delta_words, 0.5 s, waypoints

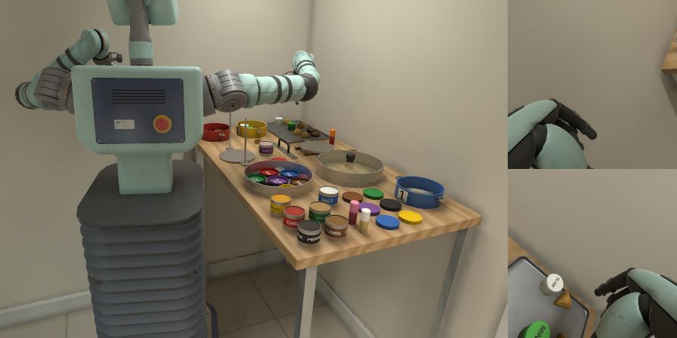R 186 362 1681, 8 100 1, -20 0 98, 61, tips 13 -11 103, 13 89 104, 5 37 63. L -504 286 1429, 1 100 0, -4 0 -100, 28, tips 13 -12 104, 13 -67 106, 6 -37 62. Base. Camera 503, 1 38 92, 100 -3 0

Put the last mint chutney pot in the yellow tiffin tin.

R left 1 down 20 tipaway 0 close 15t500511501i500489501m500500500 L right 0 open 1t500500500i500500500m500500500 B500500500
